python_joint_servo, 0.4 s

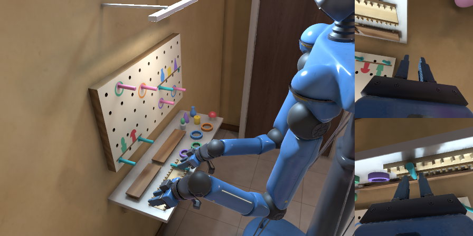R joints -42 10 93 -33 -67 45, 557 65 44, 74 0 -67, 0 100 0, 27. L joints 35 3 127 26 -86 -26, 515 398 178, 76 0 -64, 0 100 0, 27. Torso joints 643. Base. Camera 143 951 949, 36 -76 -54, -91 -41 -5
right.servo_j([-0.734, 0.183, 1.617, -0.570, -1.176, 0.788])
right.gripper.move(0.027)
left.servo_j([0.604, 0.048, 2.219, 0.452, -1.502, -0.453])
left.gripper.move(0.027)
torso.move(0.643)
base.move(0.000, 0.000, 0.000)

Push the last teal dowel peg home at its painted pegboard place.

right.servo_j([-0.727, 0.189, 1.552, -0.581, -1.124, 0.817])
left.servo_j([0.603, 0.049, 2.219, 0.452, -1.503, -0.452])
